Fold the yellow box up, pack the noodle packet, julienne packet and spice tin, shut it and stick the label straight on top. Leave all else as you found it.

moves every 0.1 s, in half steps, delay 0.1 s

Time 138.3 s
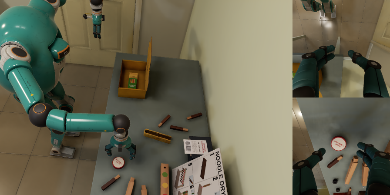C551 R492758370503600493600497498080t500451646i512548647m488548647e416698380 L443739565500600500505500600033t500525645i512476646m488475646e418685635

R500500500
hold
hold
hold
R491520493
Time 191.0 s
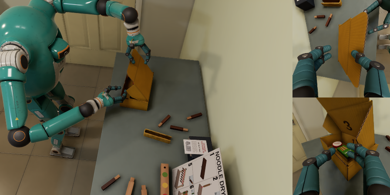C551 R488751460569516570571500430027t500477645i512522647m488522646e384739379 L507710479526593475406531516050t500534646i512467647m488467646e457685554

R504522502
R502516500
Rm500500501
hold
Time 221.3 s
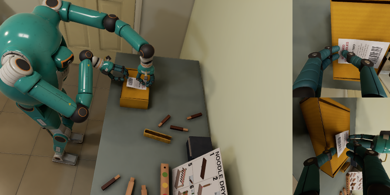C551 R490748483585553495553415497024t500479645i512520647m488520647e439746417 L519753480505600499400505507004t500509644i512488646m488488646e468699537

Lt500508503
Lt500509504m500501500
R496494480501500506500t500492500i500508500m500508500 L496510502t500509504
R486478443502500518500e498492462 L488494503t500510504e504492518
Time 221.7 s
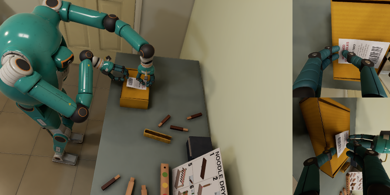C551 R490748482584553495553415497025t500478645i512520647m488520647e439746417 L519753480505600499400505507005t500510644i512488646m488488646e468699537

R479466416501500526500t500494500e503474439 L484492504t500510504
R474464408501500528500e517430414 L484506502
R472466409501502528500e517404399 L488516499t500497498
R474468408499502528500e501404399 L496522500t500495498
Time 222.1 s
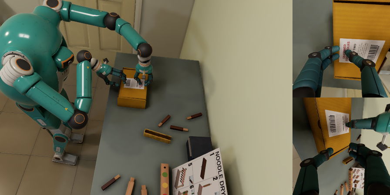C551 R484741465573568496568426496039t500471646i512528647m488528647e440738404 L516752480506600500400506507012t500518648i512488646m488488646e469698541

R479474424501502524500e490418415 L500516500t500496498
R488484449500502518500e489436441 L500500502
R495494474e492462469 L488492501t500501501
R499496492500500504500e497484488 L468488504
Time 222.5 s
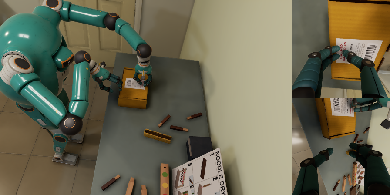C551 R480736450562578495578438495040t500471646i512528647m488528647e439720386 L515753480505600500400505507006t500512645i512488646m488488646e468699541

L456498505
L462510504
L476518501
L490522499
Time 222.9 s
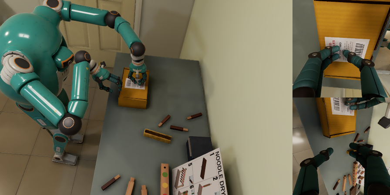C551 R479735450562579496578438494040t500471646i512528647m488528647e439718384 L507753481506600500400506507007t500513645i512488646m488488646e469699547

L498516500t500501500
L500508500
L492500501
L476490503t500504502
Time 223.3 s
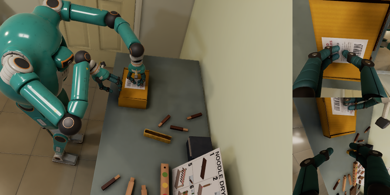C551 R479735450562579496578438494040t500471646i512528647m488528647e439718384 L506753481506600500400506507005t500511644i512488646m488488646e469700548

L462488502
L456498503t500501500
L466514502
L484524500t500499499
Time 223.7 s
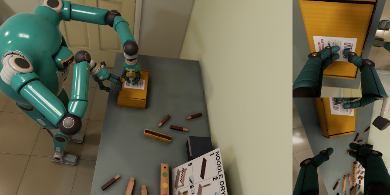C551 R479735450562579496578438494040t500471646i512528647m488528647e439718384 L498752482506600500400506507009t500514646i512488646m488488646e469701551

L498522500t500499500
L500518502
Lt500500501i500501500m500501500
Lt500497499i500504499m500504499
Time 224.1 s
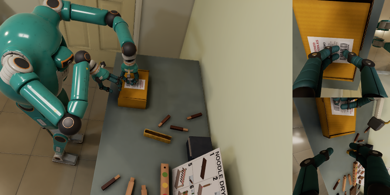C551 R479735450562579496578438494040t500471646i512528647m488528647e439718384 L497754482506600499400506507006t500512644i512488646m488488646e468702552

hold
Li500503499
Lt500499500
Lm500501500
hold
R500498500
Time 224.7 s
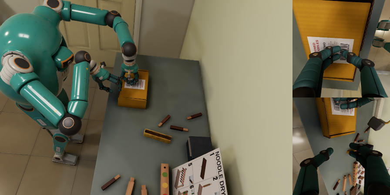C551 R479735450561579496579438494040t500471646i512528647m488528647e439719384 L497754482506600500400506507001t500509643i512491645m488491645e468702552

hold
Lt500501500i500500501
Lt500501501
hold
L500508502i500499500
L503476506t500504502i500496501m500496501
L506442515t500512502i500489501m500489501e503462512
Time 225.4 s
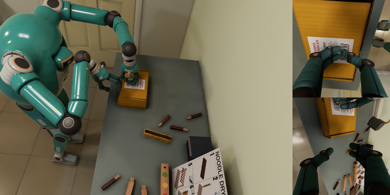C551 R479735450561579496579438494040t500471646i512528647m488528647e439718384 L497754482506600499400506507001t500509643i512491645m488491645e469702552

R500498500 L508428539t500515501i500485501m500484501e500454534
L507442564t500513501i500487501
L509452578t500507500
L509458581
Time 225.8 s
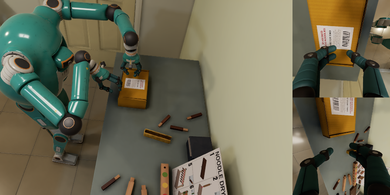C551 R479735450562579496578438494040t500471646i512528647m488528647e439718384 L498742488506600500400506507025t500522645i512480646m488480646e469694559

L509458580
L508462572
L505478544
hold
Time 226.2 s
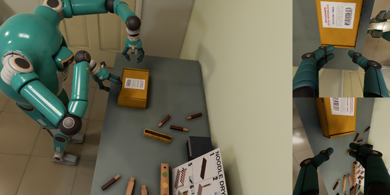C551 R479735450562579496578438494040t500471646i512528647m488528647e439718384 L500732506506600500400506507034t500526645i512475647m488475647e466690573

hold
hold
R500500500
hold
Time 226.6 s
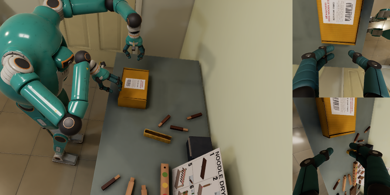C551 R479735450562579496579438494040t500471646i512528647m488528647e439718384 L500731509505600500400505507034t500526645i512475647m488475647e465690574

hold
hold
hold
hold
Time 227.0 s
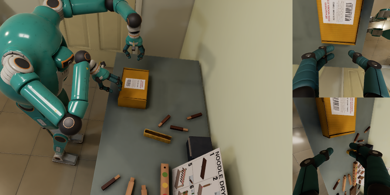C551 R479735450562579496579438494040t500471646i512528647m488528647e439718384 L500731509505600500400505507034t500526645i512475647m488475647e465690574

hold
hold
hold
hold
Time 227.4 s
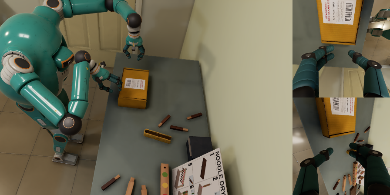C551 R479735450562579496579438494040t500471646i512528647m488528647e439718384 L500731509505600500400505507034t500526645i512475647m488475647e465690574

done
